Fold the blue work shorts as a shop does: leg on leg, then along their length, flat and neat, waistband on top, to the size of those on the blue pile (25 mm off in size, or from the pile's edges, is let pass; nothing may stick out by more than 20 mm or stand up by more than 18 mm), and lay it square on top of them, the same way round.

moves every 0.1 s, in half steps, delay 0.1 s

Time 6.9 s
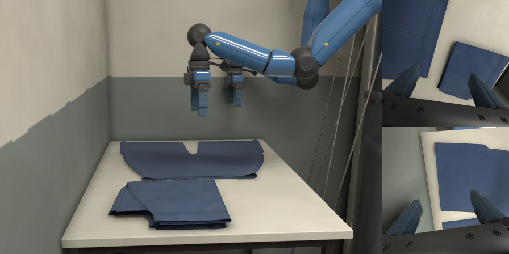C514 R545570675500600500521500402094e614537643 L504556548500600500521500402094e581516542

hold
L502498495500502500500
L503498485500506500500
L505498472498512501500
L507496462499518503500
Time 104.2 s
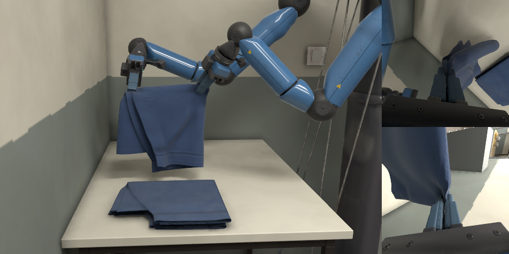C514 R451541549502556417518418445007e527530611 L504541566449576539525557422007e595546532

hold
hold
hold
hold
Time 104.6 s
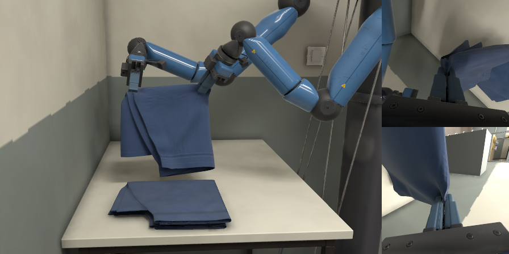C514 R452541548503555417519418446007e526530608 L505541566448577537526556421007e596546531

hold
hold
hold
hold
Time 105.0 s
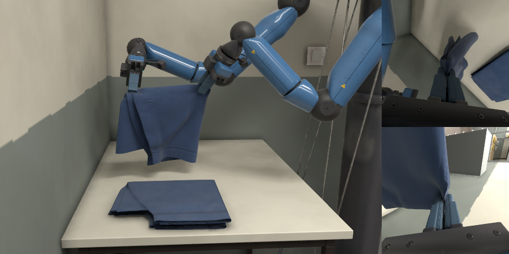C514 R452541546503556417519418446007e526530608 L505541564448577538527556422007e596546531

hold
hold
hold
hold
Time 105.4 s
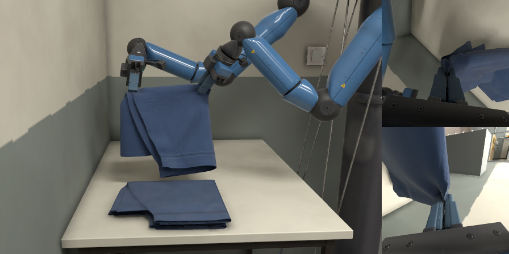C514 R452541547503555417519418446007e526530608 L505541565448577537527556422007e596546531

hold
hold
hold
hold
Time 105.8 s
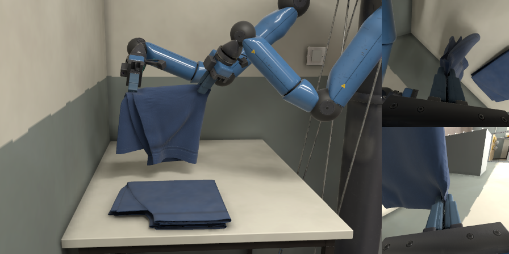C514 R452541546503556417519418446007e526530608 L505541565448577537526556422007e596546531

hold
hold
hold
hold
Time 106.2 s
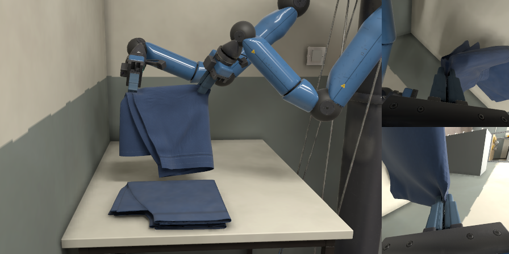C514 R452541546503556417519418446007e526530608 L505541565448577537527556422007e596546531

hold
hold
hold
hold
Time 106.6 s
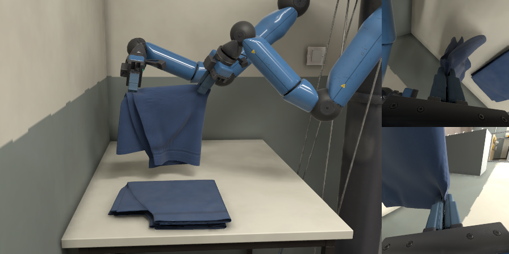C514 R452541546503555417519418446007e526530608 L505541565448577537526556422007e596546531

hold
hold
hold
hold
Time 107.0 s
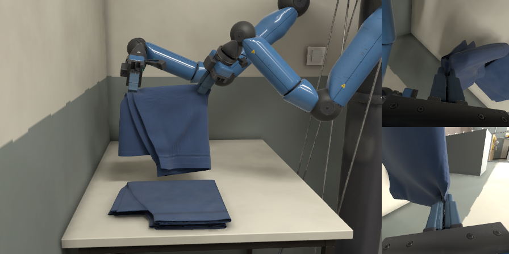C514 R452541546503556417519418446007e526530608 L505541565448577537527556422007e596546531

hold
hold
hold
hold
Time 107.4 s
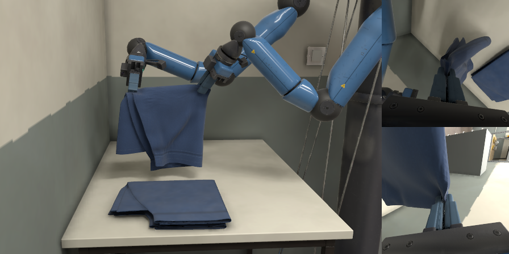C514 R452541546503555417519418446007e526530608 L505541565448577537527556422007e596546531

hold
hold
hold
hold
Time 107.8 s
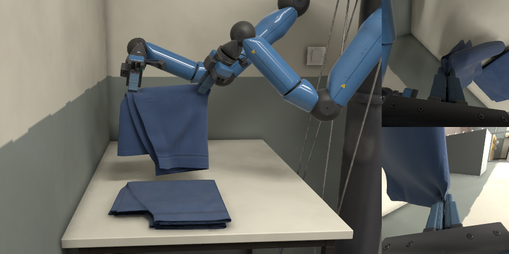C514 R452541546503556417519418446007e526530608 L505541565448577537527556422007e596546531

hold
hold
hold
hold
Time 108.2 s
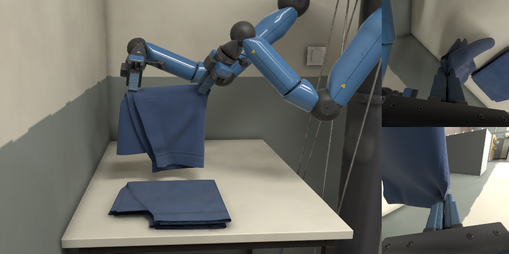C514 R452541546503555417519418446007e526530608 L505541565448577537527556422007e596546531

hold
hold
hold
hold
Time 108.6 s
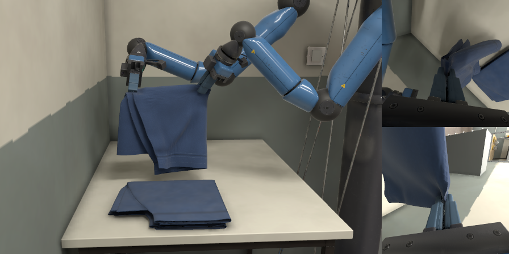C514 R452541546503555417519418446007e526530608 L505541565448577537527556422007e596546531

hold
hold
hold
hold
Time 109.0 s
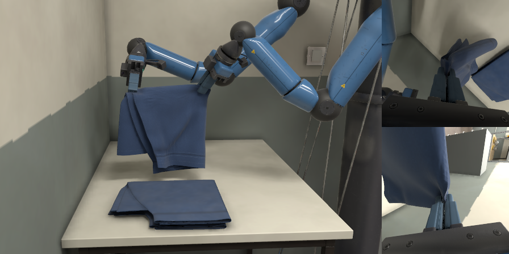C514 R452541546503555417519418446007e526530608 L505541565448577537527556422007e596546531

hold
hold
hold
hold
